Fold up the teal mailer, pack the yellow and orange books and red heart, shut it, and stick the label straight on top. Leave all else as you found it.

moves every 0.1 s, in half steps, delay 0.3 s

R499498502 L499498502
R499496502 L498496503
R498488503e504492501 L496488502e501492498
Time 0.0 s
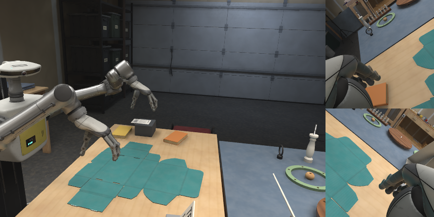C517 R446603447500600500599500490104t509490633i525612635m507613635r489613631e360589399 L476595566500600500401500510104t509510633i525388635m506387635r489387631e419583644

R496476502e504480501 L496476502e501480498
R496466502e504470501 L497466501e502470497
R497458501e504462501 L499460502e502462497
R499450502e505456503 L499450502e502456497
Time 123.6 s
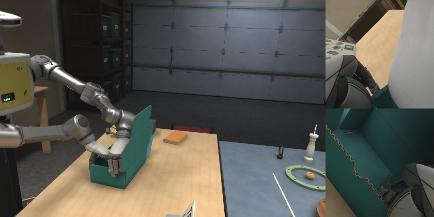C517 R438645484495599488600505497065t512510634i525591635m506592635r488591631e356577425 L458636464510598482520516597008t516471622i520441624m507453578r489456571e408578565

L498534503t503470489m500500497r500500497
L498540503t503470489m500500497r500500497
Ri502498500 L498546503t503470490m500500497r500499497
L498552503t503470490i506527481m500500497r500499497
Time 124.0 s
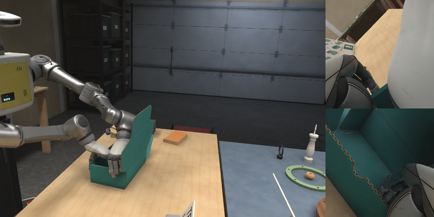C517 R438645484495599488600505497065t512510634i525591636m506592635r488592631e356577425 L458636464511598482520515597007t516470621i520442623m507452574r489456567e407578564

L498556503t503470491m500499497r500499497
L498558503t503470491
Ri502496500 Lt503470491r500499498
Lt503470491
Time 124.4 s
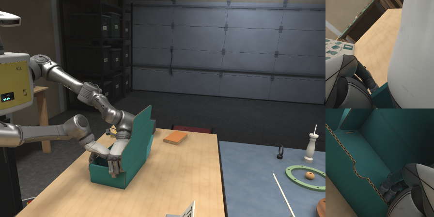C517 R438645484495599488600505497066t512510634i525593635m506592635r488592631e356578425 L458637464511598482520515597007t517470619i520442622m507452570r489455563e407578562

Lt503470491r500498499
Ri502496501 Lt503470491
L499556504t503470491
L499560504t503470491
Ri502495501 Lt503470491
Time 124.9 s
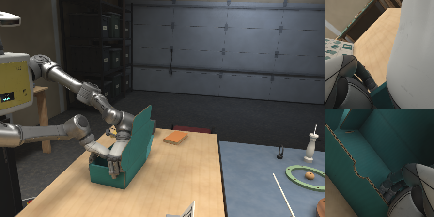C517 R438645484495599488600505497066t512510634i525593635m506592635r488592631e356578425 L458637464511598483520515597009t516471620i520442622m507450567r489454560e406578561

R506506499500500500500 L507506497500500500500t503470491
Lt503470491
R501506498 Lt503470489
R493504503 Lt503471489
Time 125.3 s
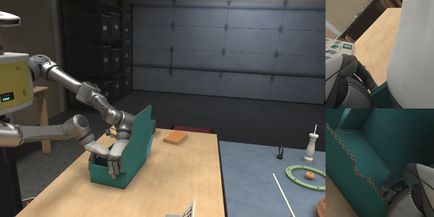C517 R438645484495599488600505497066t512510634i525593636m506592635r488592631e356578425 L458637464511598484520514597008t516471620i520442622m507450567r489453560e406577560

L498508506497500501500t502474490
Lt502473490
Lt502473489
Ri500497499 Lt502473489
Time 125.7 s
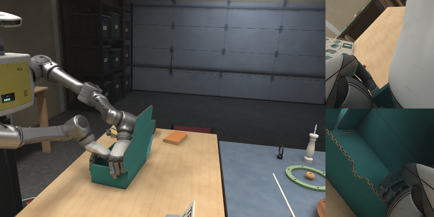C517 R439645483496599488600504496065t512510634i526591636m506592635r488592631e356578425 L460637463511598484520514597001t517466620i520446621m507451568r489453560e406577561

Lt502473489
L498512506t502473489
Ri499496500 L498518506t502473489
L497522505t502473489
L497526505t503473489i506524482
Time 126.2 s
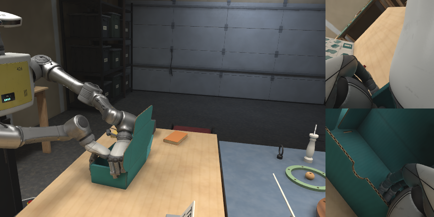C517 R439645483495599488600504497066t512510634i526592635m506592635r488592631e356578425 L460637463511598484520514597001t517466621i520446621m507451568r489453560e406577561

L497528505t503473489
Lt503473489
Ri500498500 Lt503473489
Lt503473489
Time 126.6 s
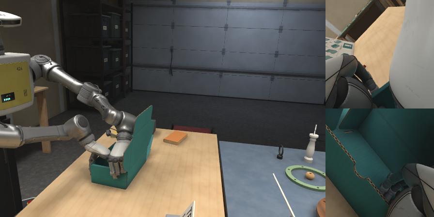C517 R439645483495599488600504497065t512510634i525591635m506592635r488592631e356578425 L460637463511598483520514597002t517466621i520446621m507451567r489453560e406577560

Lt503473489
Lt503473489
Ri500499500 Lt503473489
Ri500499501 L498528506t503473489
L498530506t503473489
Ri500499501 L497534508t503473489
Ri500499500 L498536506t503473489
Lt502473489
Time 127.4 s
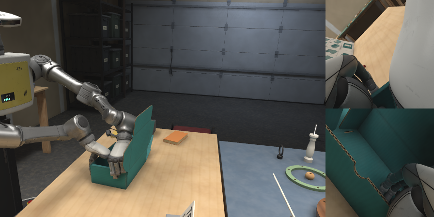C517 R439645483495599488600504497065t512510634i525591635m506592635r488592631e356578425 L460638463511598483520514597002t517467620i520446621m507451567r489453560e406577560

L497536508t502472490i505523483
Lt502472490
Ri500499500 Lt502472490
Ri499500500 Lt502472490
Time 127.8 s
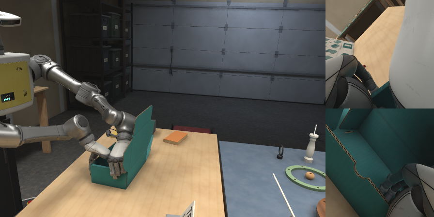C517 R438645483495599488600504497065t512510634i525591636m506592635r488592631e356578425 L460638463512598483520514597002t517467620i520446621m507451566r489453560e405577558

Ri500501500 Lt502473490
Rt500499500m500501500r500501500 Lt502476492i504520486
R498496503t500498500i500503500m500503500r500503500 L497526508t501490497i502509495m500500501
R495484508i500504500 L495516511498500503500t500501500i500501500
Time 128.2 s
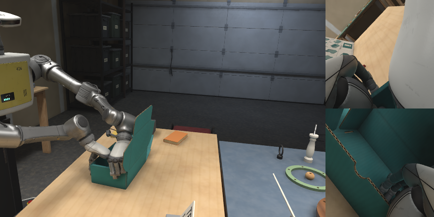C517 R438645483495599488600504497065t512510634i524591635m506592635r488592631e356578425 L460638463512598483520514597002t517467620i521446621m507450566r489453560e405577559

R495482508 L494506513496500502500i500499500
Ri500501500 L493494515496500502500t500501500
R497494505 L493474515t500501500i500499500
L493452510t500503500i500498500
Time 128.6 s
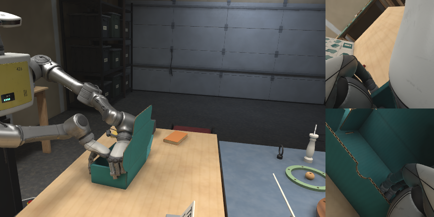C517 R438644484495599488600505497069t512508634i525594635m506594635r488595631e356577425 L459638463511598483520514597004t517468620i520446621m507450565r489453560e406578561

L494438506497500501500t499507501i499491501m500501503r500501503
L496438507t498512502i498483501r500501505e514470511
L492450538498502503500t497513506i497480502m500501507r500501506e523484549
L488464581498504503500t498510505i498483501m500500506r500501506e531504596
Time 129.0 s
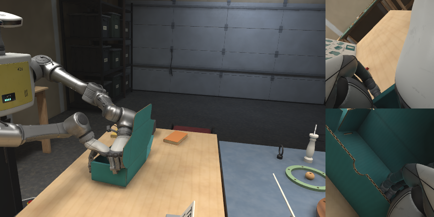C517 R438643485495599488600505497070t512508634i525595635m506594635r488595631e356576425 L459631464510598482520516597007t517470620i520443621m507450567r489453560e409578567

L489472609497504505500t499505503i498490501m500500506r500501505
R498494506 L495472614497504508500m500501506r500502504
R501464513 L501474613497506508500r500502503
R507424519 L503476609497506508500t500499499m500501504r500501502
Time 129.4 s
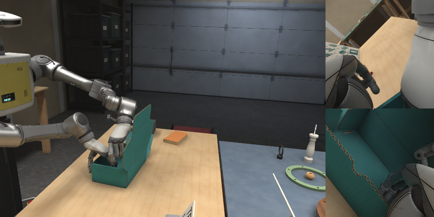C517 R438643484495599488600505497070t512508634i525595635m506594635r488595631e356576425 L457622475509598481521517596031t514484625i517421623m507452574r489455567e415576580

R510400525e528444509 L506474611499506509500t500498498
R509398527e528436509 L509474611499504509500t501498497
R511432519502486501500 L509474611497504508500t501498498
R518472505502472501500 L507474610497506508500t501498499e493488574
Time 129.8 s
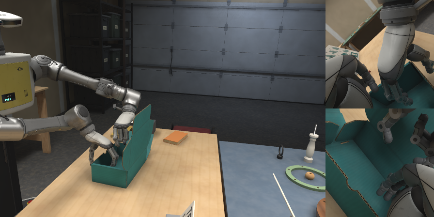C517 R439632487495599488600505497070t512508634i525595635m506594635r488595631e358573425 L458616498504597478523521595032t514484625i516419623m507453580r489457571e417578604

R523496494503464499500 L509474608499506509500e490484570
R523502491503462499500 L510474606499504509500e489484564
R522504493503462499500 L510474606497504508500
R523502494504460498500 L508474605498506506500
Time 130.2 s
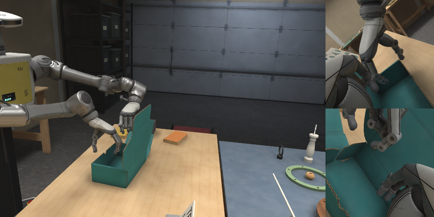C517 R442621490496599488599505510070t512508634i525595635m506594635r488595631e361563425 L459611521499597476525523594029t514481623i516419623m507453580r489456571e416576623

R522502493504460498500 L506478590498504506500
R523502491504462498500 L506482568498504506500
R523502491506462499500 L503490540
R523502491506462499500 L499496516
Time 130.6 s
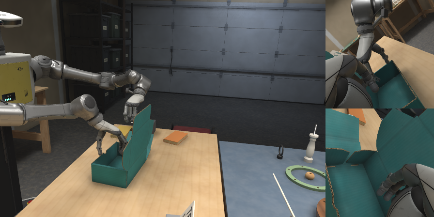C517 R448622489500599489592505539070t512508634i525595635m506594635r488595631e360560424 L461606543494597475527526593028t515480623i516419623m507453580r489456571e413573638

R522502493503464499500
R520502491501464498500
R518500495501470498500
R511500498503476499500
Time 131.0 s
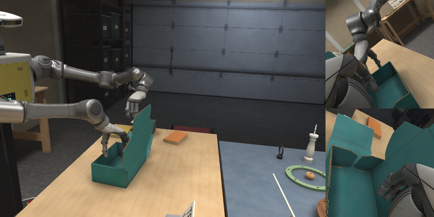C517 R453622487503600492578503563070t512508634i525595635m506594635r488595631e361557424 L462604550492596474528527592028t515480623i516419623m507453580r489456571e411572643

R506498499503486499500 L498498499
hold
hold
hold
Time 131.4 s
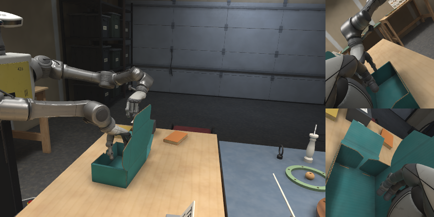C517 R457623487505600495563501578070t512508634i525595635m506594635r488595631e364556427 L462604550492596474528527592028t515480623i516419623m507453580r489456571e411572643

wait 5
Rt500496501i499504501m500489498r500496499
Rt498490501i496510501m499468484r499478492
Rt497485500i493515499m499459464r500455472
Rt498486499i493513498m501466451r501454448
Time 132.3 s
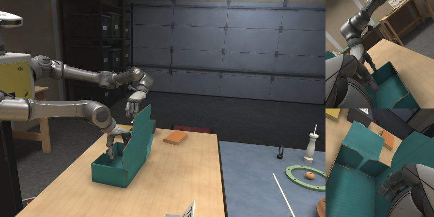C517 R457623486505600495563501578070t512508634i524595636m506594635r488595631e364556427 L462604550492596474528527592028t515480623i516419623m507453580r489456571e411572642

Rm501483467r504472454
Rm501495486r502493470
Rm500499493r500498491
Rm500500495r500501495
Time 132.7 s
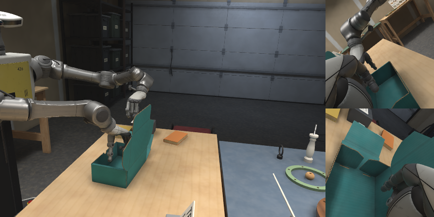C517 R457623486505600495563501578072t509492634i517611635m506549592r490545591e364556427 L462604550492596474528527592028t515480623i516419623m507453580r489456571e411572642

hold
hold
hold
hold
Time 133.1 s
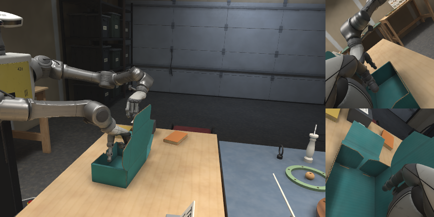C517 R457623486505600495563501578074t509490633i516612634m506547581r490543573e364556427 L462604550492596474528527592028t515480623i516419623m507453580r489456571e411572642

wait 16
Lt500501501i500498503m500500502
Lt498507507i501489509m499498516r500502508
Lt496518511i504479512m498483539r499495534
Lt495524509i505478508m499449550r498470555
Lt496521504i506485503m500445537r499440550
Li505493500m501457515r498442528
Lt499506499i504494499m501478501r502463505
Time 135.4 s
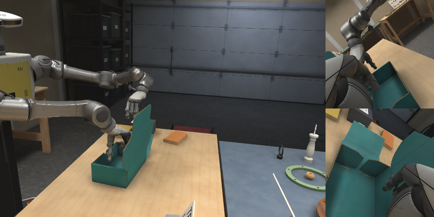C517 R457623486505600495563501578073t509490633i516612634m506547581r489544572e364556427 L462604550492596474528527592043t513488630i517407633m506451598r490459583e411572642

Li502496499m501488500r501482498
Lr502490498
hold
hold
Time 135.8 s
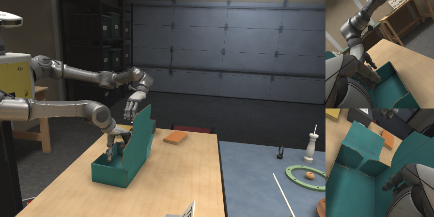C517 R457623486505600495563501578073t509490633i516612634m506547581r489544572e364556427 L462604550492596474528527592100t509509633i524390635m506394635r487397633e411572642

Lr500499500
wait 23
R499526502500498500500 L499502504500498500500t500498501i500502501m500501500r500501500
R499554504e511530517 L501508513498498499500t501494501i500507501m500504500r500504500
R500566507e511536519 L506514520497496501500t501491501i500510501m500508500r500508500
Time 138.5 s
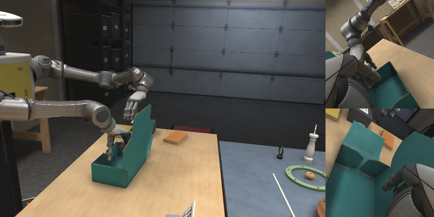C517 R457623486505600495563501578073t509490633i516612634m506547581r489544572e364556427 L462604550492596474528527592104t509510633i525388635m507387635r489387631e411572642

R501562506e511536519 L508518524494496501500t502490500i500511500m500510500r500510500
R499564504498498499500 L507520526494496501500t501493500i500510499m500511500r500511500
R497562505 L507520526494496501500i500510500m500511500r500511500
R498548503 L507520526494494501500t500498499i500510500m500511500r500511500
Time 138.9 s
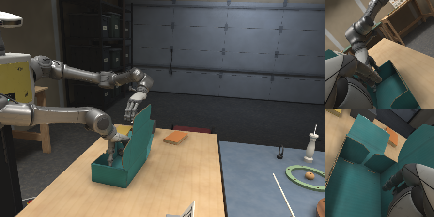C517 R457632487504600495562501579073t509490633i516612634m506547581r489544572e365561429 L463606552492596473526528592096t509506634i525395636m507391635r489391631e410573644

R497534501 L506522528494494501500t501495500i500510500m500511500r500511500e492508509
R498526499 L508520529494496501500t501491500i500511500m500511500r500511500
R497524501 L509520527496496499500t502490500i500511500m500511500r500511500
R496524499 L510524525496494499500t502491500i500511500m500511500r500511500
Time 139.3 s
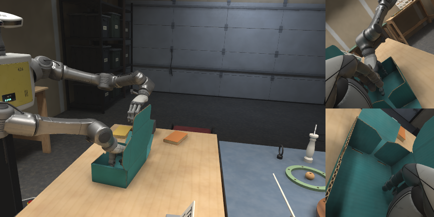C517 R458645488504600495561502579073t509490633i516612634m506547581r489544572e366568432 L465610558492595469522532592075t511498634i525407636m507405635r489405631e408577647

L513526525494494501500t502490500i500511500m500511500r500511500
L513526525494496501500t502490500i500506500m500510500r500507500
L511524524494496501500t502489500i500505500m500505500r500505500
L511524524494496501500t502489500m500504500r500504500
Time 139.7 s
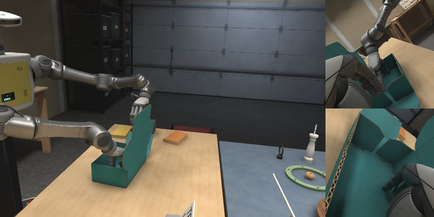C517 R458647488506600496561500579074t509489633i515613634m506547581r489544572e366570433 L467615564493593465519536591051t512487634i525421636m507419635r489419632e405579650

Ri502500500 L511526524494494501500t500497499i500504499
Rt500502500 L509528523494494501500t501484496i499511497m500507498
Rt500502501 L510526521494494501500t500499500i500499500m500501500
L510530518494494501500t500498501i500497501m500499500
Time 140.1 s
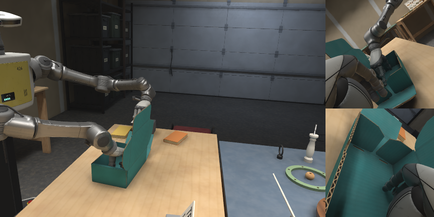C517 R458647488507600496561499579075t509489633i515612634m506547581r489544572e366571433 L469620569494591460516541590030t514475634i525429636m506428635r489427631e403582651

Rt500503501 L507532514494496501500t499497500i500499500m500499500
Ri502500500 L508532510494496501500t500501501i500498501m500498501
Rt500504501 L506534506494494501500m500499500
R496524499 L502536497494494501500i500497501
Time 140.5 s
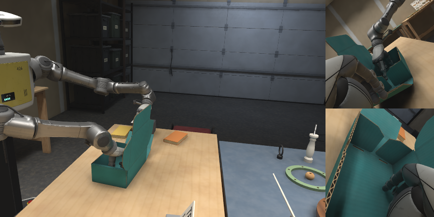C517 R458647488507600496561499579075t509488632i516612634m506547581r489544572e366571433 L471626574495589456511545589021t515469633i525431635m506431635r489429631e401586651

Ri502498501 L499534490496496499500t500501500
Ri502496501 L498532484497496501500e500514488
Rt501505501i503495502 L497530479497496501500
Ri503493502 L492518461496498499500
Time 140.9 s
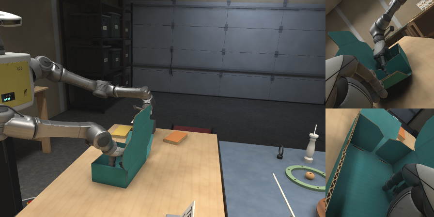C517 R458647488507600496561499579075t509488632i516613634m506547581r489544572e366571433 L473634575495587451508549587023t515469634i525430636m507429635r489429631e400591650

Ri503492503 L484508447496502499500
Rt501507502i502490503 L483500439497504501500
Ri502489503 L481498438497504501500
Rt501507501i502488503 L482488443494502501500
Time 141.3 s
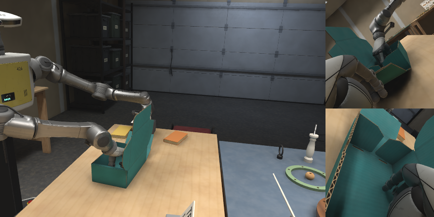C517 R458647488507600496561499579075t509488632i516612634m506547581r489544572e366571433 L472640570496586449506551586024t515469634i524429636m507429635r489429631e399595647

Ri502487503 L482476448492502502500m500500501e503504488
Ri502487503 L484464454490502501500e503500492
L484458459488500500500e502500497
L483460456487500501500
